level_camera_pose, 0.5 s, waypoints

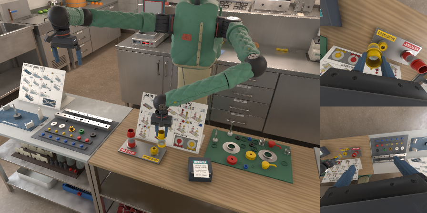R -439 460 1094, 0 100 0, -97 0 24, 110. L 10 876 1051, 0 100 0, -97 0 24, 39. Base. Camera 1044, 0 55 84, 100 0 0
R390615524500600500403500524110 L503719513500600500403500524039 B500500500

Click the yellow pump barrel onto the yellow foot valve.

L492727515500600500403500523029
